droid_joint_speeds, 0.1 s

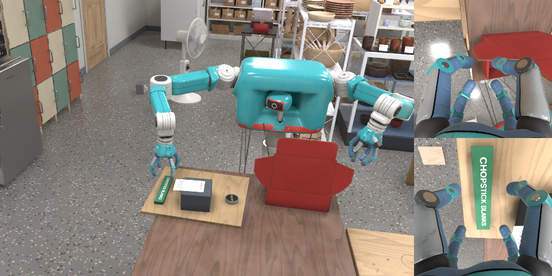R joints 59 75 -59 82 89 -85 -22, 493 -477 101, 0 -1 -100, 75 67 -1, 80, tips 0 -46 124, 49 0 123, 0 47 124, -48 0 123. L joints 80 51 -51 74 -83 99 -9, 553 235 252, -1 -26 -97, 65 -73 18, 38, tips 0 26 123, 26 0 123, 0 -26 123, -26 0 123. Torso joints 411. Base. Camera 1861 -228 940, -89 -6 -45, -8 100 4

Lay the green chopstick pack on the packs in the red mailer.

[-0.20, -0.10, -0.05, -0.07, -0.11, 0.24, -0.03, 0.42, 0.000, 0.000, 0.000, -0.025, 0.000, 0.000, 0.000, -0.014, -0.002, 0.023, 0.000, 0.000, 0.00, 0.00, 0.00, -0.01, 0.00, 0.00, -0.01, 0.70, 0.000, 0.000, 0.000, 0.000, 0.000, 0.000, 0.000, 0.000, 0.000, 0.000, 0.000, 0.000, 0.000, 0.000, 0.000, 0.00]
